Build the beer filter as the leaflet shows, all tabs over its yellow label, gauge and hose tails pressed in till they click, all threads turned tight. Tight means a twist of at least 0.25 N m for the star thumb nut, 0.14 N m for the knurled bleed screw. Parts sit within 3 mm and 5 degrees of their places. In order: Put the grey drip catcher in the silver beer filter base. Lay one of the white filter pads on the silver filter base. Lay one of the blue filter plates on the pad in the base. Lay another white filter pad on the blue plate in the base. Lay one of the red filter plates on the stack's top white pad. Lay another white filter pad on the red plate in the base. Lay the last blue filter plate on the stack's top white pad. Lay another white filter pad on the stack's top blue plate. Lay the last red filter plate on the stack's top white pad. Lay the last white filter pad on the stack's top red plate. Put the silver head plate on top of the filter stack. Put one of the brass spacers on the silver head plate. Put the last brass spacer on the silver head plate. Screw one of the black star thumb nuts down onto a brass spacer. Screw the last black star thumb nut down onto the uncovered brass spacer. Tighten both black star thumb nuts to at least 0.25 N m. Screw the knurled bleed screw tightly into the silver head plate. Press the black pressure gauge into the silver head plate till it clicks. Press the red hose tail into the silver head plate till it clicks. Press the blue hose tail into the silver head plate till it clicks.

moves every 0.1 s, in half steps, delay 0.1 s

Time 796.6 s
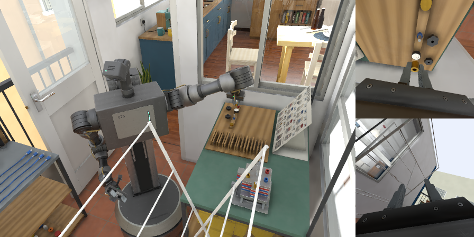C537 R413771444546444430427432506050e357775547 L587742603518591537410500544018e573651526

L503478392
L504482390
L503482392
L501480391
L501480391e423492419
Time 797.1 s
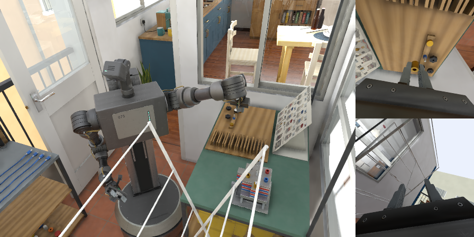C537 R413771444546444430427432506050e357775547 L588737574518591537410500544018e558648498

L503480392
L503480392
L503480392
L503480392
L503480392e429494462
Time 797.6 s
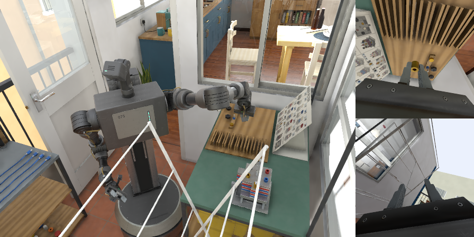C537 R413771444546444430427432506050e357775547 L588731542518591537410500544018e532648475

L503480392
L503480392
L503482392
L503482392
L503480392e463486496
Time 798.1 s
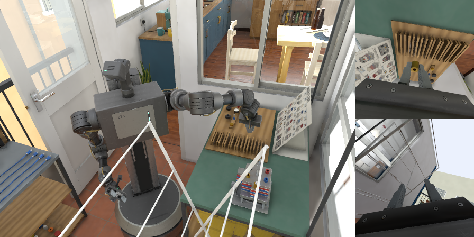C537 R413771444546444430427432506050e357775547 L589725512518591537410500544018e516647468

L503482392
L503484392
L503488392
L504492390
L503500395
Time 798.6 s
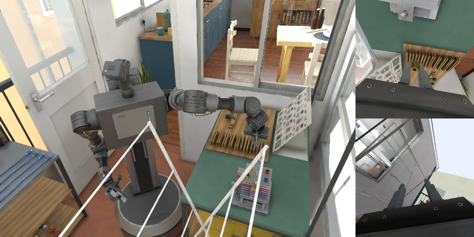C537 R413771444546444430427432506050e357775547 L590722485518591537410500544018e512645468

L502504403
L501510422
L501512447
L501512471
L502508490
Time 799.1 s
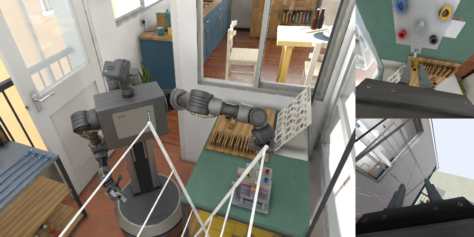C537 R413771444546444430427432506050e357775547 L590723464518591537410500544018e517647468

L501506498
hold
hold
L500500500
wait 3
L500500500
L500502500
L498504499
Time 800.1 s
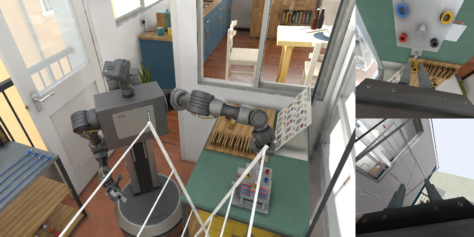C537 R413771444546444431427432506050e357775547 L590725464518591537410500544018e518648468

L498504499
L500504500
L499506502
L499510502
L500516500
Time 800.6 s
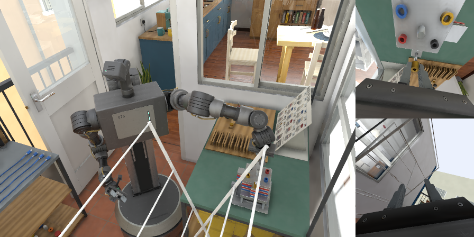C537 R413771444546444431427432506050e357775547 L590726464518591537410500544018e518649468

L500524500
L500530500e499512494
L500530500
L500526500
L500518500
